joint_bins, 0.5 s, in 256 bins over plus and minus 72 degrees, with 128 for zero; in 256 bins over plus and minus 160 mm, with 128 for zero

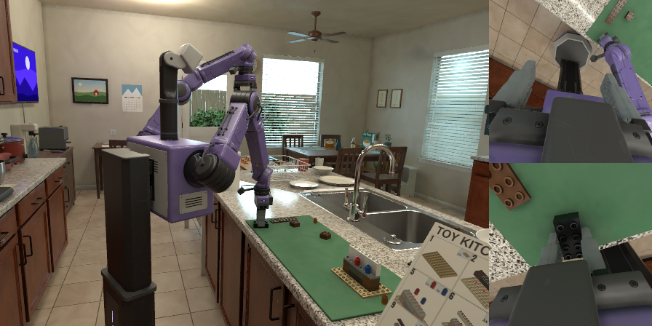R joints 144 -15 18 114 10 -32 65, 425 -94 30, 0 0 -100, -58 -82 0, 30. L joints 154 -3 33 39 56 -159 95, 480 95 526, 0 0 -100, 0 -100 0, 94. Torso joints 810. Base. Camera -520 -1046 523, 65 74 -18, 75 -66 3

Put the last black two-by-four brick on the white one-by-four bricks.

146 141 116 143 131 122 129 0 128 128 128 127 129 127 129 255 128 128 128 128
